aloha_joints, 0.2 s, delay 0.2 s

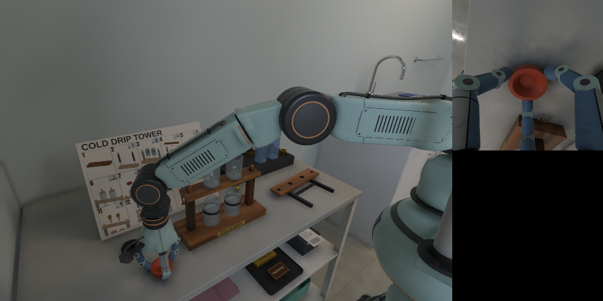R joints -57 76 45 -6 56 67, 354 577 21, 0 0 -100, 99 -12 0, 51, tips 0 -33 147, 29 17 147, -30 17 147. Torso joints 308. Base. Camera -106 705 568, 74 -52 -42, -57 -82 3
[-0.994, 1.326, 0.782, -0.099, 0.985, 1.162, 0.36, 0.000, -0.033, 0.147, 0.029, 0.017, 0.147, -0.030, 0.017, 0.147, 0.308, 0.000, 0.000, 0.000]

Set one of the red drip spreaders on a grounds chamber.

[-0.993, 1.176, 0.924, -0.098, 0.992, 1.161, 0.24, 0.000, -0.024, 0.144, 0.017, 0.010, 0.143, -0.018, 0.010, 0.143, 0.308, 0.000, 0.000, 0.000]
